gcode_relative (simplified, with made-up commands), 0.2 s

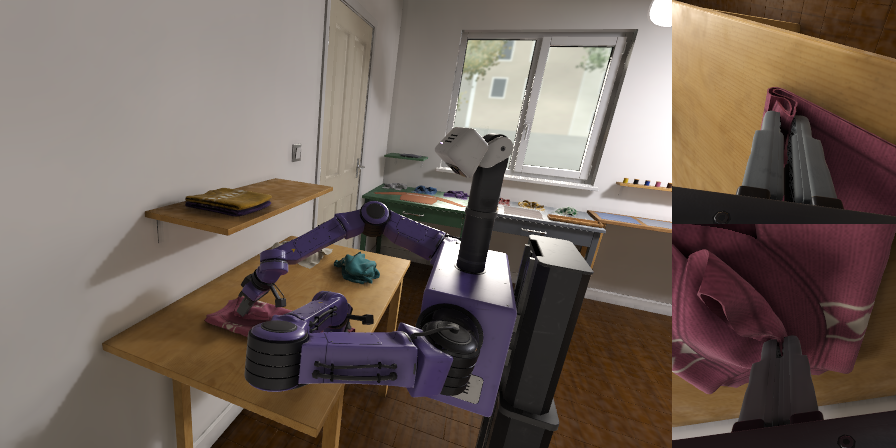R 665 1 39, 50 0 -87, 0 100 0, 3. L 354 -66 28, 0 -71 -71, 0 71 -71, 9. Base. Camera 74 826 638, 34 -90 -29, -93 -37 7

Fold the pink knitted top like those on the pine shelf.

T1 G91 G1 X0.2 Y1.2 Z-0.2 A0.2 B0.0 C0.0 S17.9
T2 G91 G1 X0.2 Y0.3 Z0.1 A2.3 B0.1 C0.0 S19.1
